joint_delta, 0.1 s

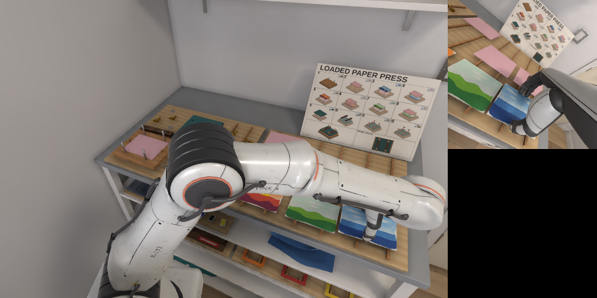R joints 76 25 94 29 55 -97, 330 -576 59, 1 -1 -100, 94 -34 1, 79, tips 20 16 177, 34 114 178, 9 118 178, -14 59 81, -31 59 74. Torso joints 444. Base. Camera -159 -250 742, 75 12 -66, 11 -99 -5

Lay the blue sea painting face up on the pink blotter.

R468436579515465525485t503524498i499488499m500489498r500502498l500501498 B500500500
